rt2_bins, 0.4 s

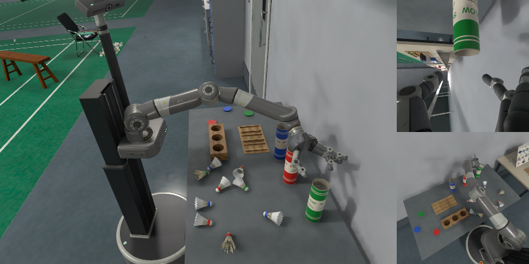R 901 -214 294, 35 -83 -43, 93 35 8, 91, tips 0 -58 176, 30 125 157, 0 56 178, -30 119 162. Base. Camera 580 -1068 1133, -16 79 -59, 99 12 -9

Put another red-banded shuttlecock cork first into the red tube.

0 67 168 126 176 128 114 102 128 128 128 128 128 128 128 128 128 128 128 128 128 128 128
